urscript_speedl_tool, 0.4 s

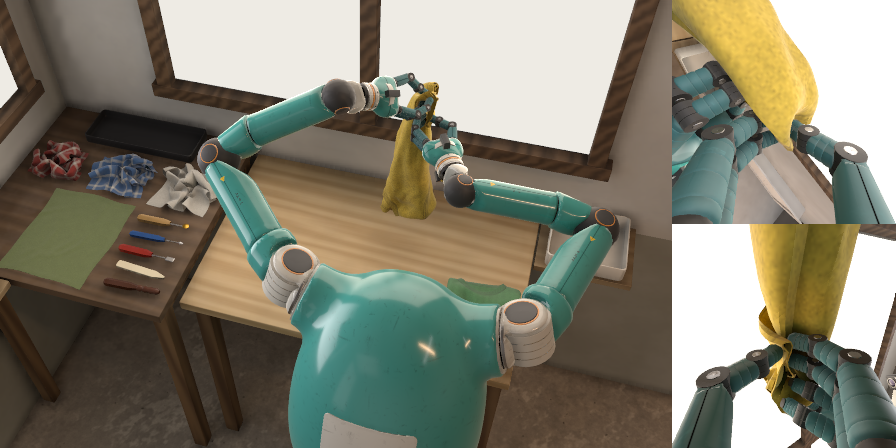R 186 1213 1386, -22 0 98, -98 0 -22, 4, tips 0 -10 142, 12 12 144, -12 11 144. L 173 1149 1390, 82 38 43, -9 -66 75, 2, tips 0 9 144, 12 -10 145, -12 -10 145. Base. Camera 2407, -2 75 66, 100 2 0

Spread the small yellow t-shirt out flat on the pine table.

speedl(in_tool([0.000, -0.001, 0.001, 0.00, 0.00, 0.00]), a=5) # right
rq_move(241) # right
set_thumb([0.000, -0.007, 0.006]) # right
set_index([0.000, 0.000, 0.003]) # right
set_middle([0.000, 0.006, 0.003]) # right
speedl(in_tool([0.000, 0.000, 0.000, 0.00, 0.00, 0.00]), a=5) # left
rq_move(255) # left
set_thumb([0.000, 0.000, 0.000]) # left
set_index([0.000, 0.000, 0.000]) # left
set_middle([0.000, 0.000, 0.000]) # left
set_base([0.000, 0.000, 0.000])
